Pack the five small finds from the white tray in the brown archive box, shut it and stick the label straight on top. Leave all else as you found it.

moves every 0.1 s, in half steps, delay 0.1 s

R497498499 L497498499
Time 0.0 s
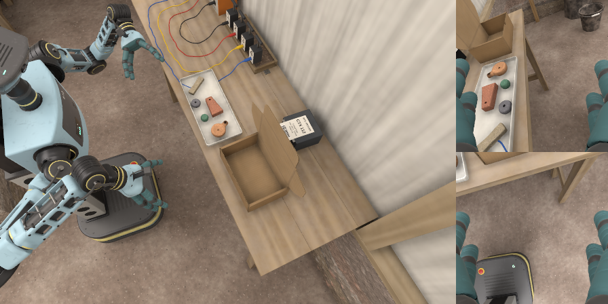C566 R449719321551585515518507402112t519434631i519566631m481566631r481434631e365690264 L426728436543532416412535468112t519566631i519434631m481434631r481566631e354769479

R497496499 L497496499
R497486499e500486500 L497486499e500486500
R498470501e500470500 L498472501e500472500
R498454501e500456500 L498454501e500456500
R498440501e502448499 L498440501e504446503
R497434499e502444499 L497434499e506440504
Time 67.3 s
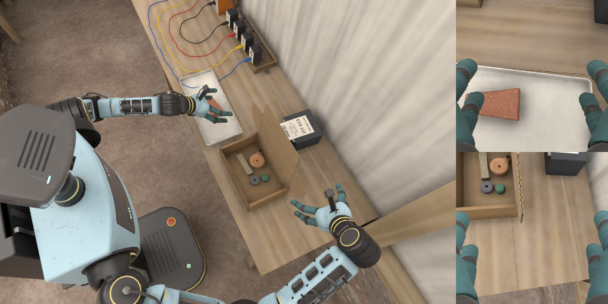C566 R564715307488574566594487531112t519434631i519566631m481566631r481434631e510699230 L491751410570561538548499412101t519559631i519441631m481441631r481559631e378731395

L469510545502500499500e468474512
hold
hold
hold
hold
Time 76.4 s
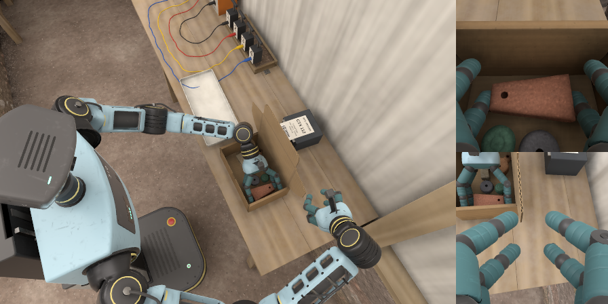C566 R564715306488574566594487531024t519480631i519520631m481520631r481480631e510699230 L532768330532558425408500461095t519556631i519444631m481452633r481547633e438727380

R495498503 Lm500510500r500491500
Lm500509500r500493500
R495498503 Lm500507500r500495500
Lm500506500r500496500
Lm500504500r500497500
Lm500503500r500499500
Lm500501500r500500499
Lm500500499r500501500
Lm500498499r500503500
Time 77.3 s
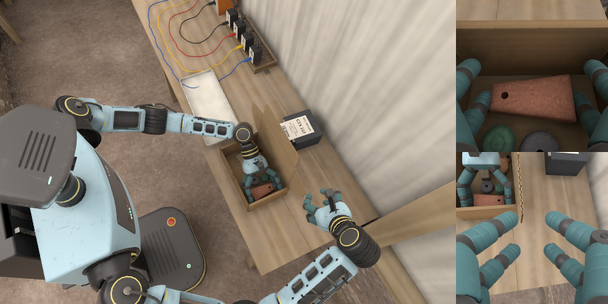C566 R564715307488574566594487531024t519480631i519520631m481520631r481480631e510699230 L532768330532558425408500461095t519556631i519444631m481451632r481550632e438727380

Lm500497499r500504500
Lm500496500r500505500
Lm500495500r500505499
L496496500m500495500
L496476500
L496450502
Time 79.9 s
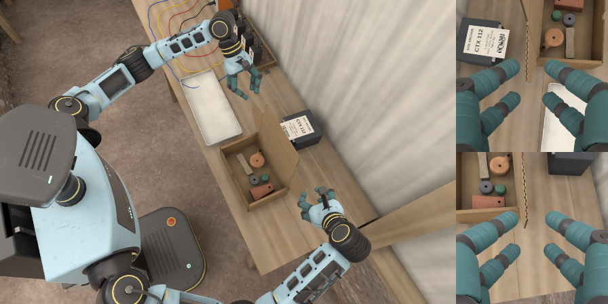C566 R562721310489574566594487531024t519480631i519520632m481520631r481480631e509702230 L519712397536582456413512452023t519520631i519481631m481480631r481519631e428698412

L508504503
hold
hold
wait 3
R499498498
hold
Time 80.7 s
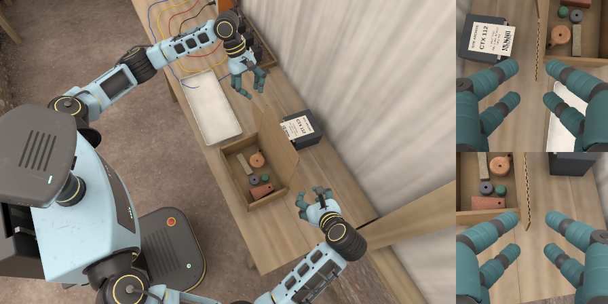C566 R561722311489574566594487531024t519480631i519520632m481520631r481480631e509703229 L521713398536583457413513452024t519520631i519480631m481480631r481519631e431697410

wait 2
R492516511 L504516489
R487532524 L509534478
R480552541e497518517 L515556463
R478562549t500506500i500494500m500494500r500506500 L517568458t500495500i500505500m500505500r500495500
R477560547 L515566459
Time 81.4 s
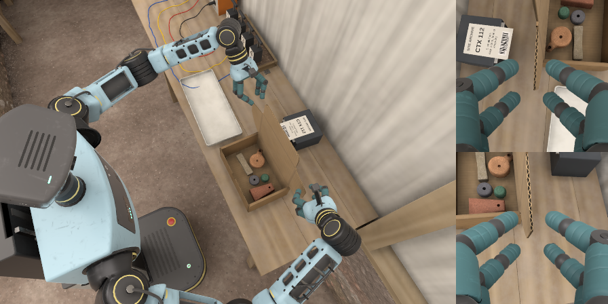C566 R559728315489574566594487531024t519480631i519520632m481520632r481480631e508705231 L523719394536583457413513452024t519520631i519480631m481480631r481519631e432699409

R479550539t500503499i500497499m500497499r500503499 L512556465t500495500i500505500r500495500e502520490
R484532526t500504499i500493498m500493498r500507498 L506536477499500498500t500498499i500504499m500504499r500496499
Rt500501500i500499500m500499500r500501500 Lt500494498i500509497m500509497r500491497
Ri500499500m500499500r500501500 Lt500498499i500503499m500503499r500497499
Rt500504501i500496501m500496501r500504501 Lt500496499i500507498m500507498r500493498
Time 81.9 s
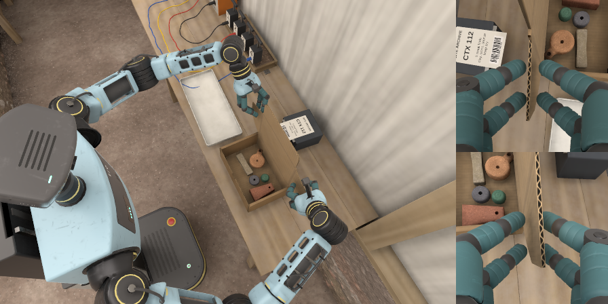C566 R556736321489574566594487531011t519486631i519513631m481513631r481487631e507708233 L526728389536583457413513452008t519512630i519488630m481488630r481511630e432703408

R497500499t500505500 Lt500498502i500501502m500501502r500499502
Rt500505500i500495500m500495500r500505500 Li500501502r500499502
Rt500506500i500494500m500494500r500506500 Lt500498502i500496502m500496502r500504502
Rt500505500i500494500m500494500r500506500 Lt500495500
Rt500502498i500496498m500496498r500504498 Lt500497500i500501500m500501500r500499500
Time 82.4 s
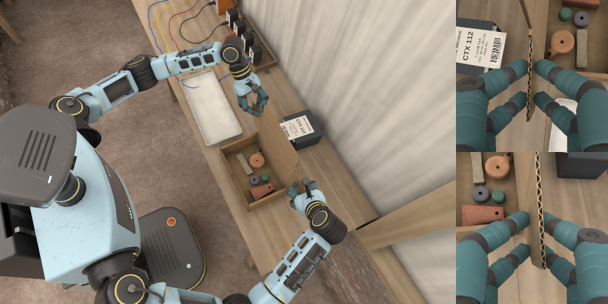C566 R556736322489574566594487531000t519492632i519509632m481509632r481492632e507709233 L526728389536583457414513452004t519509632i519489631m481489631r481510631e431703408

Rt500505496i500490494m500490494r500509494 Lt500496498i500509497m500509497r500491497
Rt500509495i500484491m500484491r500515491 Lt500493496i500515494m500515494r500485494
Rr500516492 L497498499500498500500t500490494i500517492m500517492r500483492
R494498496500506500500t500509496m500486493 L494498496500494500500i500515493m500514493r500486493
R490498494498514501500 L491498496500486500500i500514493
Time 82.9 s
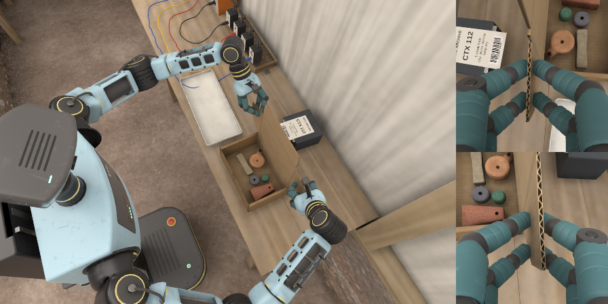C566 R556736322489574566594487531000t519493630i519507631m481507631r481493630e507709233 L526728389536583457414513451000t519507630i519492630m481492630r481507630e431703408

R485498492498524501500 L485498492498476501500
R480498492500532500500 L481498489498466501500t500491496
R476498492501538502500 L479498488496460502500
R473498491502542504500 L477498485496456502500
R470498493503544505500 L479498484494456501500
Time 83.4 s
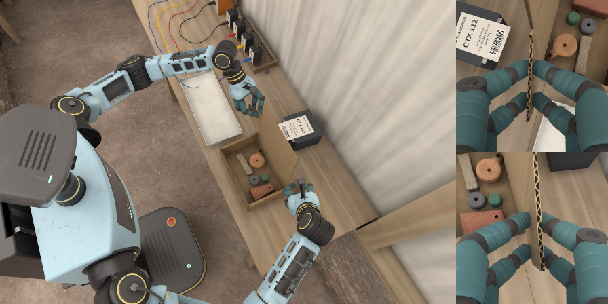C566 R554736321501574567598488512000t519493630i519507631m481508631r481493630e505710227 L523728388543583465425512435000t519507630i519493630m481492630r481506630e426705410

R469500496504544507500 L478498482492454502500
R470500497506544508500 L478500482491454500500
R469500500506542508500m500484492r500513493 L479500481489454501500
R469500500507542510500 L480500479489456501500
R467500501507540510500 L480500479487456500500
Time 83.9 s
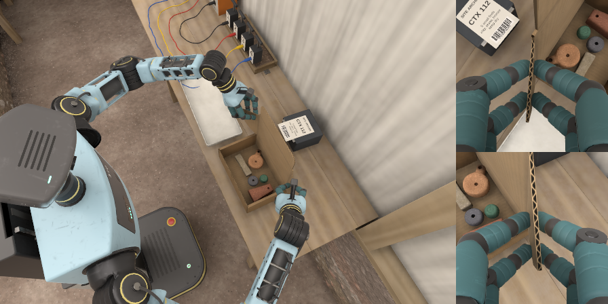C566 R549736320518573566598492482000t518493630i519507631m481508631r481494630e501712219 L519729385552582476449507414000t518507631i519493630m481492630r481506630e420708412

R468500503510540511500e487506484 L479502477485456501500
R466502504512540510500 L481502476484456499500
R466502504514540511500 L480502474483458497500
R467502505514540511500 L480502474482458496500
R468502507516538510500 L480502474481458494500
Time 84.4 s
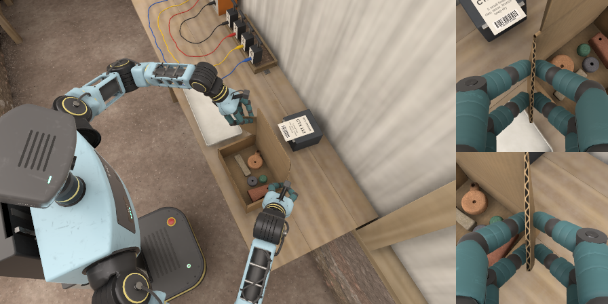C566 R543737320531570564589501455000t518493630i519507630m481508631r481494630e498713216 L516729380559579485477498403000t518507631i519493630m481492630r481506630e416711412

R468504507518538509500 L482502473480458492500
R469504509521536507500 L484504472479460490500
R469504509523536506500 L484504472480460487500e481520494
R469506509525534505500 L484506472481462485500
R469506509526532503500 L482508473481464480500
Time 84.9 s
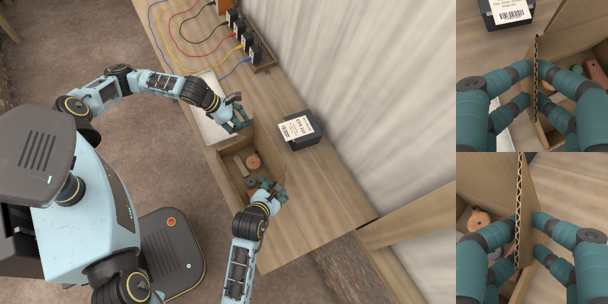C566 R537738322544564563574513434000t518492631i519507630m481507630r481493631e493719215 L513730376567574493505486401000t518507631i519493630m481492630r481506630e412715411

R464510504530524496500 L475510472483472475500i500512494
R461514497533516490500 L466514472485480470500
R457520490532504479500 L455520473492492462500
R454524485530496471500e426516450 L448526472499500458500
R456526484527492464500i500488494m500486493r500515492e417518454 L446530473507506456500
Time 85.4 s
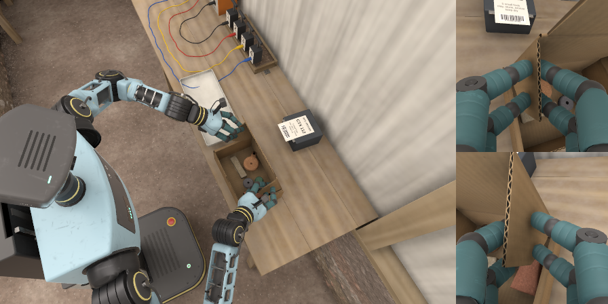C566 R531740322556548568566524429000t518491631i519506630m481507630r481492631e483726212 L508732371581559498517474405000t519508631i519494630m481493630r481507630e402720409

R458530483523492462500e400530470 L449534474514506457500t500490495i500511496m500512495e397520473
R463530485519492462500e386542486 L453536477518508460500e401528458
R468530485514492462500t500508496i500491496m500490496r500512494e385542497 L456536479520508463500e406534446
R475526486510492466500t500503499i500497499m500497499r500504498e403534504 L465532484519508470500e421532445
R481522489506494472500t500499500i500501500m500501500r500499500e426524508 L475526490516508479500t500489495i500511495r500485492e440526452
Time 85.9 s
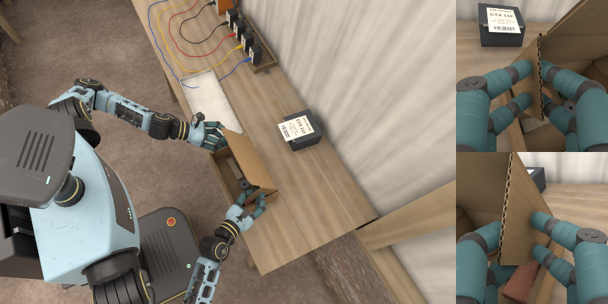C566 R524745319561522576575515436000t518491631i519506630m481507630r481492631e464732206 L499738367594535499506480402000t519508631i519493630m481493629r481507631e381724404

Rt500496500i500503500m500504500r500497500e454514507 L484518495511506486500e463516467
Rt500495500i500504500m500505500r500496500 L492512497
R499504498t500488499i500513500m500514500r500488499
Rt500491500i500514500m500515501r500490500 L499504498502500499500
Ri500513500m500515501 L499502498
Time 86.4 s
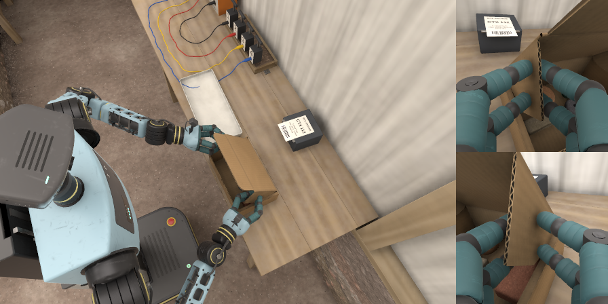C566 R522748318561515578578509438016t518482631i519515631m481516630r481484631e454735207 L496740366596527498502485401000t519508631i519493630m481493629r481507631e374727398

Ri500505500m500504501
Ri500500501m500499501
hold
hold
Ri500499500
R497500495499498498500
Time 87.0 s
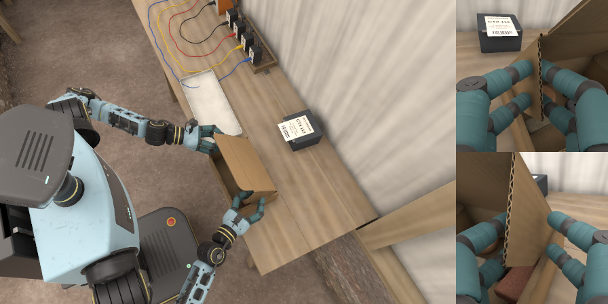C566 R522748318561515578578509438027t518479631i519522631m481522631r481479631e454735207 L496740366596528499503486401000t519508631i519494630m481493629r481507631e374728397

R487498487494494496500
R470498477488490495500 Lm500511496r500484492
R450498462479482493500
R436498454472478494500t500494500i500505500m500505500r500494500
R450488445472478503500t500483500i500517500m500517500r500482500
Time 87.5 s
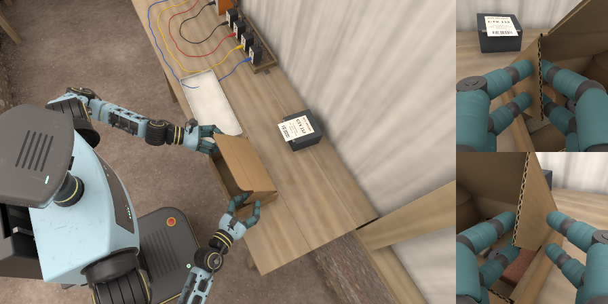C566 R517748314556519580582502442026t518479631i519521631m481522632r481479631e455731202 L496740366596528499503486401000t519508631i519494630m481493630r481507631e373728397

R476478443476482514500t500483500i500517500
R511466450483488529500 L499502498501502497500
R540462464488492539500e605362468 L498506496502502495500e488510481
R560462486492494542500e602384494 L496508497504500494500e483516470
R571464503492492542500e589416513 L496508497503500492500e480520465
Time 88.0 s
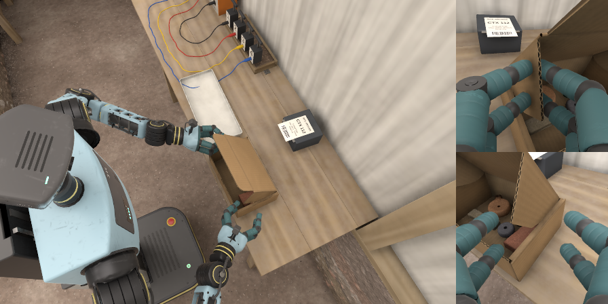C566 R516743304543538582587508451061t518461631i519538631m481538632r481462631e470706188 L496741366596526498502486401000t519508631i519493630m481493630r481507631e373728397

R579468514494492541500 L495508498503500492500e481518467
R582468526495490543500 L495508498503500492500
R584468538497488544500 L496508497t500489494i500510496m500511496r500483491
R582466548498484546500
R575470561498480546500
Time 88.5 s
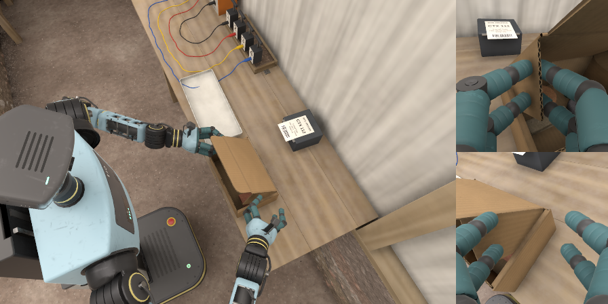C566 R533739308525552582584531455061t518461631i519538631m481538631r481462631e486698194 L495742365598522499502488401000t519508631i519493630m481493630r481507631e370731391

R564478571501480547500
R550492587501480547500
R533510602501480547500
R519528609502480544500
R508544610500482540500
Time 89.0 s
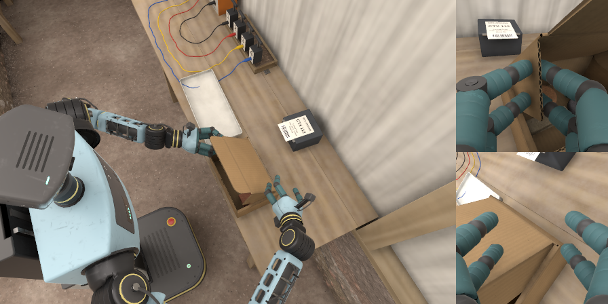C566 R544737325495556583575557466061t518461631i519538631m481538631r481462631e499710215 L495742365598522499502488401000t519508631i519493630m481493630r481507631e369731390

R496554587500486531500
R485560550
R474552515500498509500
R468536494
R471518487
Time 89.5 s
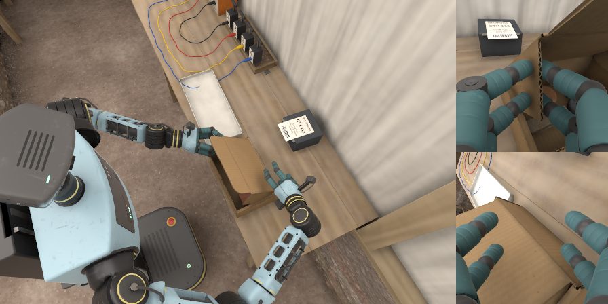C566 R542747338479553582566569472061t518461631i519538631m481538631r481462631e503716235 L495742365598522499502488401000t519508631i519494630m481493630r481507631e369731390

R481508489
L500500500t500494497i500505498m500505498r500491495
Lt500499500i500499500m500501500r500501500
Lt500502500i500498500m500498500r500502500
Lt500504500i500496500m500495500r500504500
R496500497500500500500m500501499 Lt500510499i500489500m500488500r500511499
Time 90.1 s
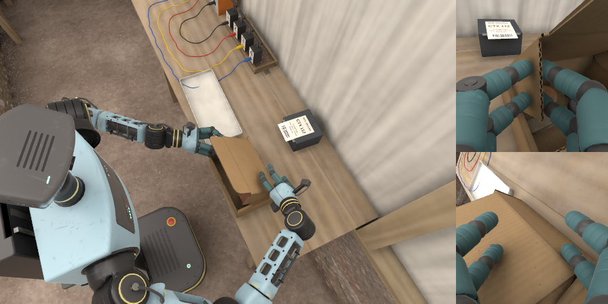C566 R539749336479553582566569472061t518461631i519538631m481539631r481462631e502718232 L495742365598522499502488401001t519510632i519493630m481492630r481509631e369731390

Lt500513500i500484501m500484501r500513500
Lt500509500i500488501m500489501r500510500
Li500494501m500495501
Rr500499500
hold
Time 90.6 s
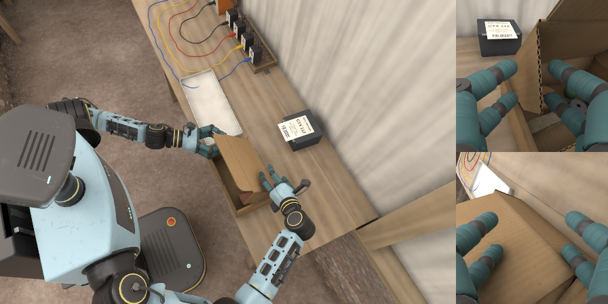C566 R539749336479553582566570472061t518461631i519538631m481539631r481461631e502718232 L496743365598522499502488401028t519522631i519478631m481477631r481522631e369731390

Lm500501500
L496498502
hold
Rm500500501
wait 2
L495496498504506503500
L491490500506514508500
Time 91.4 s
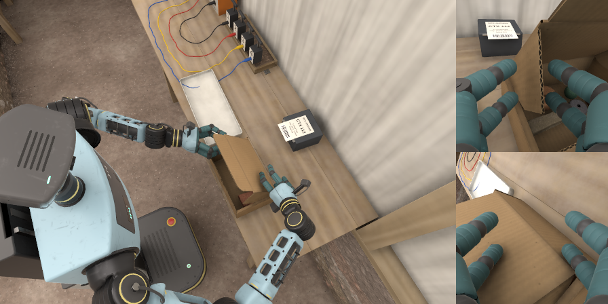C566 R539749336479553582566570472061t518461631i519538631m481539631r481461631e502718232 L495742366598522499502488401028t519522631i519478631m481478631r481522631e369731390

L487482497511524513500
L486476498513530518500
L483474497515536521500
L479472499516538523500
L479472502519538524500
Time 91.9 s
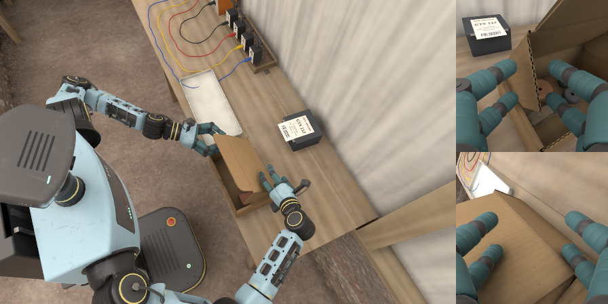C566 R539749336479553582566570472061t518461631i519538631m481539631r481461631e502718232 L493739365594531486487494401028t519522631i519478631m481478631r481522631e373718406

L479468508521536523500
Rm500500499 L484458521526532516500
L487446533531530509500
L489438541538528504500
L491434545538528501500
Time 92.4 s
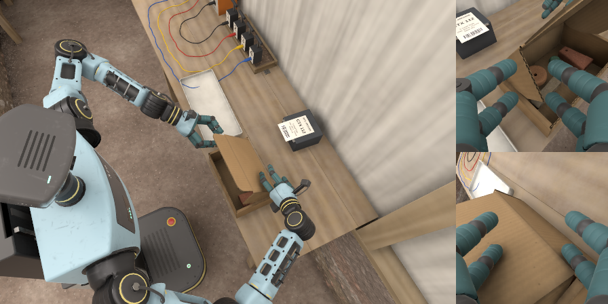C566 R539749336479553582566570472061t518461631i519538631m481539631r481461631e502718232 L490733367583547470463507407028t519522631i519478631m481478631r481522631e377694418

L491434545539528498500
Rr500500499 L494432541539528498500
L496434531541526497500
L500434513541524497500
Rr500499500 L507436483543520496500
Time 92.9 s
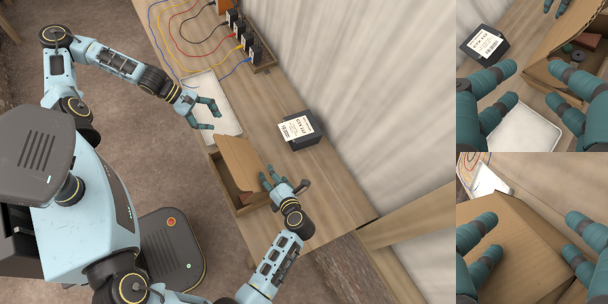C566 R539749336479553582566570472061t518461631i519538631m481539631r481461631e502718232 L489720376578555470447531421028t519522631i519478631m481478631r481522631e374682419

Rm500500501 L516436452544518494500
L524436423547514490500
Rm500499501 L533434405547510490500e655590505
Rr500499501 L538434396546508488500
Rm500499500 L536436388547506487500
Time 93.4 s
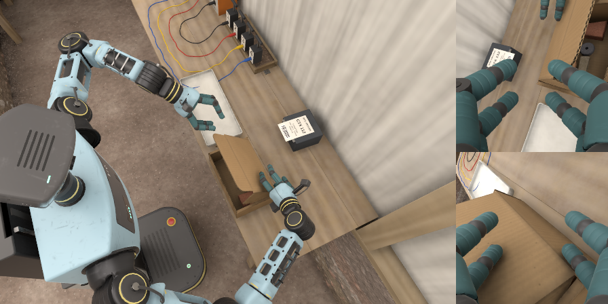C566 R539749336479553582566569472061t518461631i519538631m481539631r481461630e502718232 L492708367576561478440554442028t519522631i519478631m481478631r481522631e389693421

L529446383547506487500
L522458379548504489500
R497498499 L513486379548500489500
L506512378549496491500
Rm500501500r500501500 L497538378547494490500
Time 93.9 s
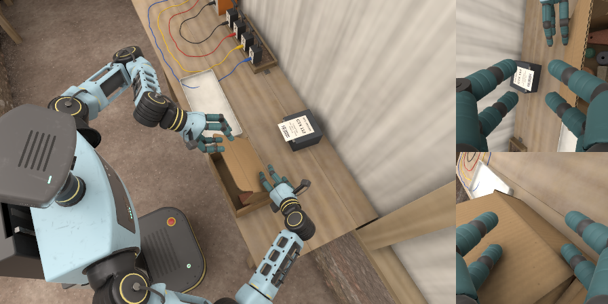C566 R539749336479553582566570472061t518461631i519538631m481539631r481460631e502718232 L499698345580560495443574465028t519522631i519478631m481478631r481522631e429698411

L494552385543492492500e622480383
L491552402537494493500
L492544426529494495500
L493528454
hold
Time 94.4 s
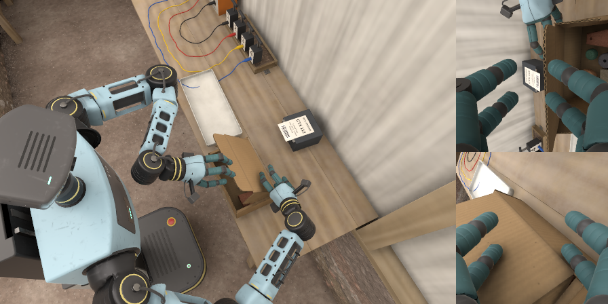C566 R539749336479553582566570472061t518461631i519538631m481539631r481461631e502718232 L499707324583554516448584486028t519522631i519478631m481478631r481522631e453694389

hold
hold
L496498500
hold
L504504503
L518512509
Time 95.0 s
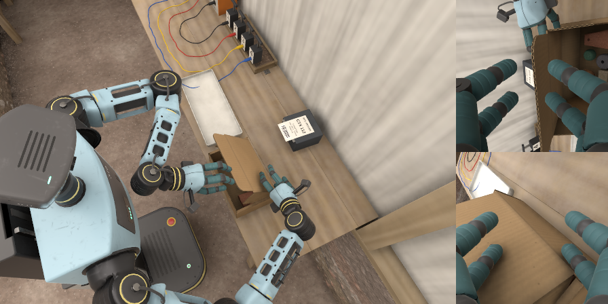C566 R539749336479553582566570472061t518461631i519538631m481539631r481461631e502718232 L499709321583553518449585488028t519522631i519478631m481478631r481522631e455694386

L530522514t500495500i500505500m500505500r500495500
L534532519
L528532515t500495500i500505500m500505500
Lt500499500i500501500m500501500r500499500
L504510504t500496499i500507498m500506498r500494499
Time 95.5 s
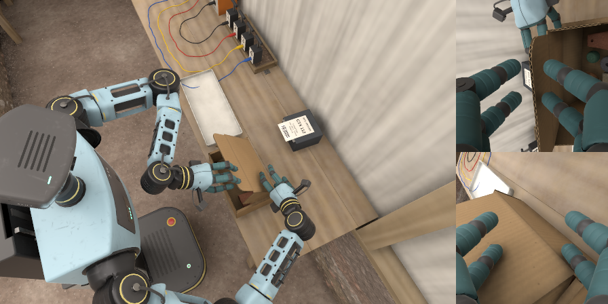C566 R539749336479553582566570472061t518461631i519538631m481539631r481461631e502718232 L504713324583553518448585488019t519518631i519482631m481482631r481518631e453696388

Lt500498500i500502500m500502500r500498500
Rr500501499 Lt500497499i500505499m500505499r500496499
Lt500496501i500503501m500503501r500497501
Lt500496500i500504500m500504500r500496500
Lt500496501i500504501m500504501
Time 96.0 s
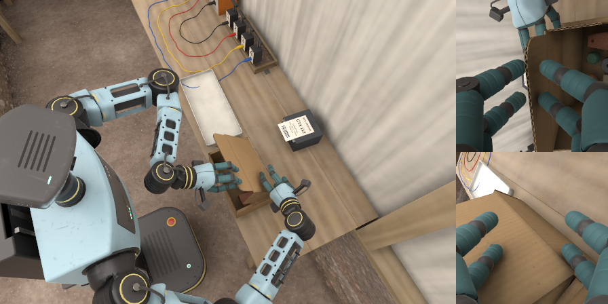C566 R539749336479553582566570472061t518461631i519538631m481539631r481461631e502718232 L505715324583553518448585488011t519514631i519487631m481487630r481514630e453697389

Rr500501500 Lt500495500i500499500m500504500r500498500
Lt500495500i500499500m500504500r500501500
Lt500494500m500505500
Lt500497500i500502499m500503500r500499500
Rr500501501 L495502498t500496498i500509497m500506497r500492497
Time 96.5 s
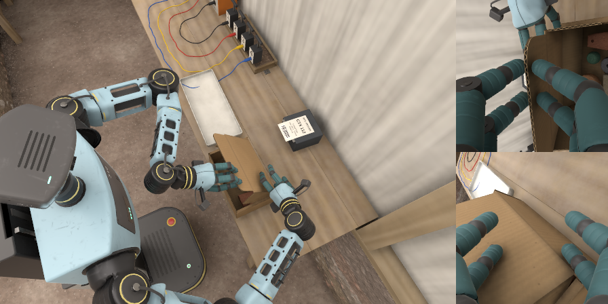C566 R539749336479553582566570472061t518461631i519538631m481539631r481461630e502718232 L505715324583553518448585488004t519507631i519487632m481492631r481513631e453697389

L487508496t500493496i500515494m500511494r500486495
R496500497 L480514492t500490494i500518492m500515492r500483493
R493500495 L476516492t500491495m500513493
R492498493 L474522488m500513493
L471530487r500486494
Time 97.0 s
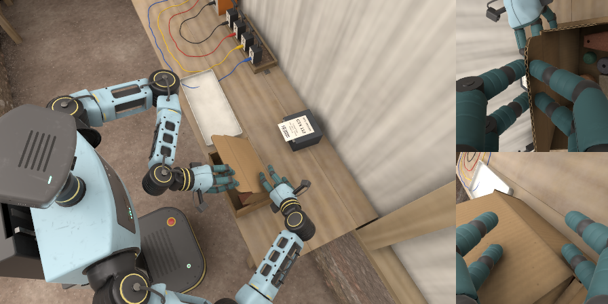C566 R539749336479553582566570472061t518461631i519538631m481539631r481461631e501718231 L503717323583553518449585488000t519504630i519490631m481495630r481509630e453698388

R495498498r500500499 L470540488t500492496e499514494
Rr500499500 L470548488i500515493
L478556491
Rm500499499 L487564496501500502500
Rm500498499 L498568501t500496498i500507497m500507497r500494497
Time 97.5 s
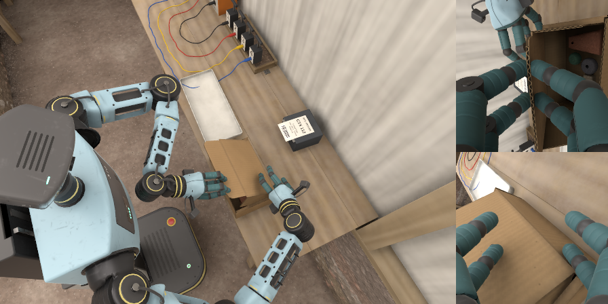C566 R538749335479553582567569472061t518461631i519538631m481540631r481461631e501718231 L497724320583552518449585488000t519505630i519491630m481495630r481509630e453701387

L507570505t500499500i500499500m500500501r500501500
Rm500494500 L518570509t500502500i500496501m500498500r500503500e488516508
Rm500493500 L524562513t500504500i500495501m500496500r500505500
L518544509t500508500i500493501m500494500r500507501
L508524507i500493500m500493500r500504500
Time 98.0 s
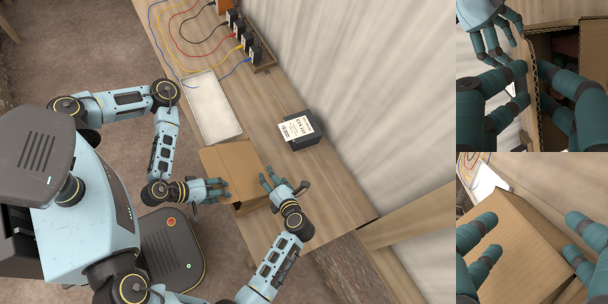C566 R539749335479553582567569472061t518461631i519538631m481539631r481461631e501718231 L499737321583553518448585489003t519507630i519488630m481491630r481511630e451705387

Rm500497500 Li500493500m500494500r500502500
Li500495500m500496500
Lt500501500m500497500
Li500501500m500499500
Li500504500
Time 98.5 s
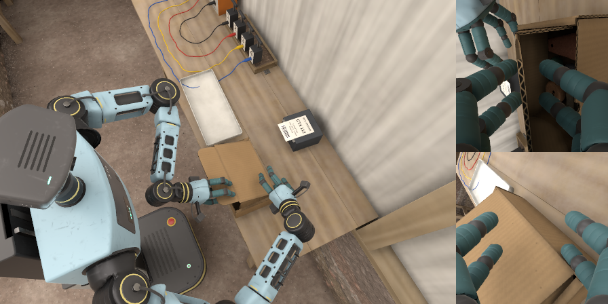C566 R539749335479553582566569472061t518461631i519538631m481538631r481461631e501718231 L500740322583553518448585488019t519514631i519479631m481482631r481515630e450706388

Lm500502500
Rm500498501 Li500504500m500503500
L496498502i500504500
Li500504500r500500501
Li500504500m500502500
Rm500499500 Li500504499m500502500
Li500505499m500502500
Lm500502500
L496498500
L494486501499502494500
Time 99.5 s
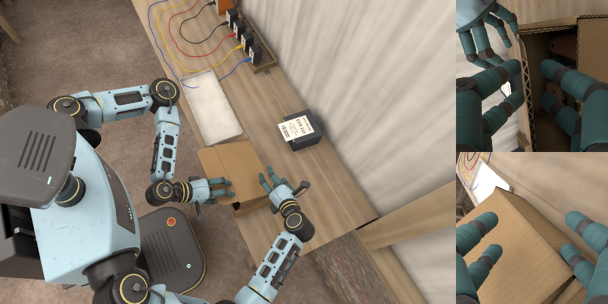C566 R539749335479553582566569472061t518461631i519538631m481538632r481461631e501718231 L500740322583553518448585488015t519515631i519483632m481485631r481515631e450706388

Rm500500499 L493472499499504485500
L494460501498506479500i500503499
L496450500498508474500m500499500
L501448502496506470500i500501499e501478515
Re504494500 L504446503494506470500i500500499
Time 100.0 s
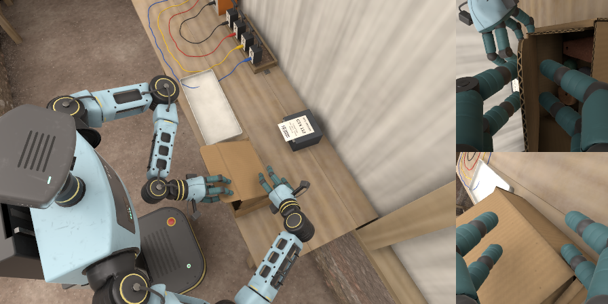C566 R538749335479553582566569472061t518461631i519538631m481538631r481461631e501718231 L499733322589543515458590489013t519515631i519486631m481485631r481515631e450704389

Rm500501500 L506450504494504470500i500498501
L508452503492502470500i500497501
L509456504492500470500
L512458505490500471500i500501500
L512462505489500474500i500501500
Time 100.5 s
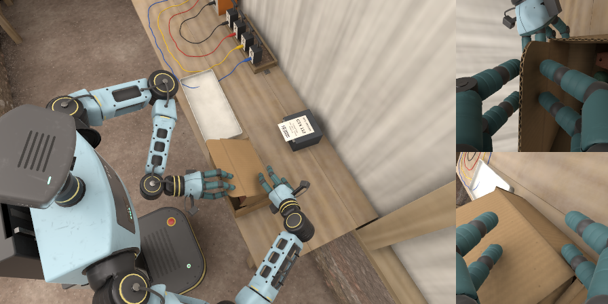C566 R538749335479553582566569472061t518461631i519538631m481539631r481461631e502717230 L502723322596525511477596485015t519515631i519484631m481485631r481515631e449701392

L512468505491500478500
hold
Rm500500501
L498496501498500496500
Lt500496501i500505500m500506500r500494500
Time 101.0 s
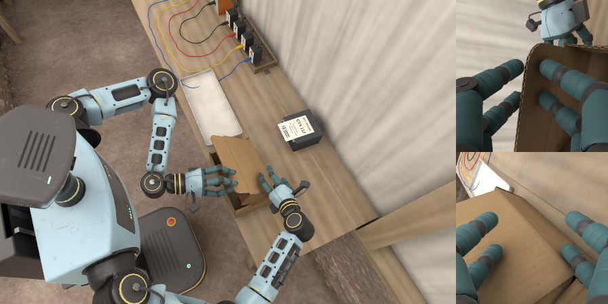C566 R538749335479553582566569472061t518461631i519538631m481539631r481461631e502717230 L504718323598514510488597481014t519515631i519485631m481485631r481515631e449700393

L498498501
Lt500496501i500505500r500494500
Lt500494500i500501500m500506500r500500499
Lt500494500m500501500
Lt500497498i500505498m500505498r500493497
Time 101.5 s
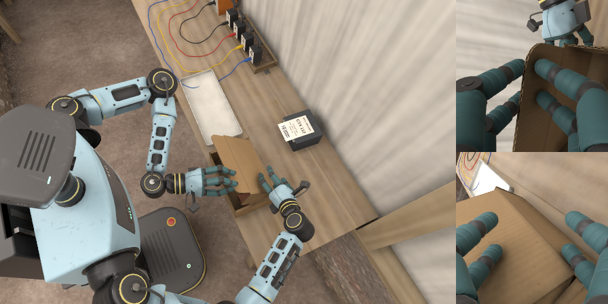C566 R538749335479553582566569472061t518461631i519538631m481539632r481460631e502717230 L504718323598514510488597480006t519509632i519488632m481490632r481513632e449700393

Rr500501500 Lt500492496i500515494m500513494r500483494
Rm500499499r500501499 Lt500487493i500523489m500522488r500477490
L496500500t500486492i500524487m500523487r500476488
L493504499504500498500i500522488m500521488
L489508496506502499500t500487493e504494496
